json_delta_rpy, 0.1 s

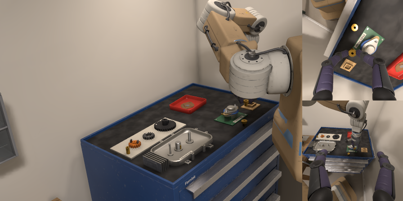R 314 56 325, 57 65 -50, 75 -66 0, 126, tips 0 -74 146, 0 74 147. L 466 195 79, 0 0 -100, 14 99 0, 16, tips 0 16 146, 0 -17 146. Base. Camera -777 462 634, 92 6 -39, 3 -99 -10

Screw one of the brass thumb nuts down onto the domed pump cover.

{"left": {"position": {"x": 3.6, "y": 2.9, "z": 1.4}, "rotation": {"roll": 0.0, "pitch": 0.0, "yaw": 10.9}, "grip": 0.01}}
